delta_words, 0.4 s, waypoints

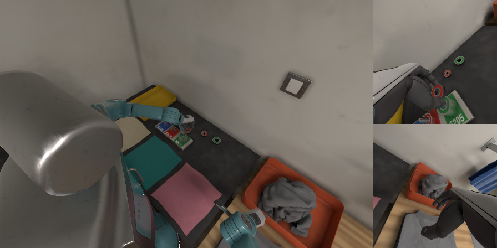R 231 725 137, 0 100 0, 93 0 36, 60, tips 15 9 124, 21 84 125, 4 84 125. L 15 771 609, 1 100 0, -67 1 -74, 32, tips 15 -23 124, 21 -70 126, 4 -70 125. Base. Camera 903, 1 76 65, 100 -1 0

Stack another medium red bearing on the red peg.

R right 0 open 1t500500500i500500500m500500500 L left 87 down 12 away 78 ccw 12 close 15t501482496i499511498m500507498 B500500500
